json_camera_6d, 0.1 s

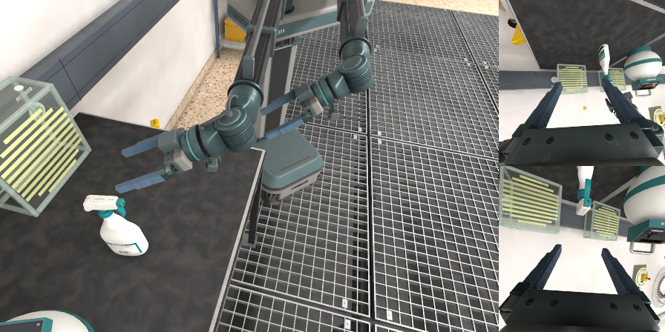R -247 6 573, -94 31 17, 14 78 -61, 80. L 48 -114 745, -84 41 35, 12 77 -62, 80. Camera 1662, 3 -63 -78
{"right": {"position": [-0.247, 0.006, 0.573], "rotation": [0.322, 0.551, 0.770, 0.142, 0.776, -0.615], "gripper": 0.080}, "left": {"position": [0.048, -0.114, 0.745], "rotation": [0.531, 0.478, 0.700, 0.121, 0.775, -0.620], "gripper": 0.080}}

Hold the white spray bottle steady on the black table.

{"right": {"position": [-0.248, 0.022, 0.593], "rotation": [0.306, 0.556, 0.773, 0.142, 0.776, -0.615], "gripper": 0.080}, "left": {"position": [0.047, -0.096, 0.766], "rotation": [0.528, 0.479, 0.701, 0.122, 0.775, -0.620], "gripper": 0.080}}
